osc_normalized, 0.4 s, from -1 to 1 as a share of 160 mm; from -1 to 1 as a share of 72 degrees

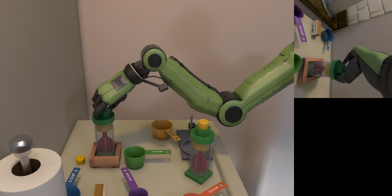R 720 -127 182, 44 -42 -80, 69 72 1, 24, tips 15 19 124, 15 72 125, 6 43 73, -10 41 65. Base. Camera 605 606 553, -2 -91 -41, -100 2 0

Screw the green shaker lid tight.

[0.013, -0.014, 0.009, 0.347, 0.192, -0.426, 0.83, 0.002, 0.050, -0.019, 0.005, -0.047, -0.015, -0.001, 0.000, -0.016, 0.000, 0.000, -0.015, 0.000, 0.000, 0.000]
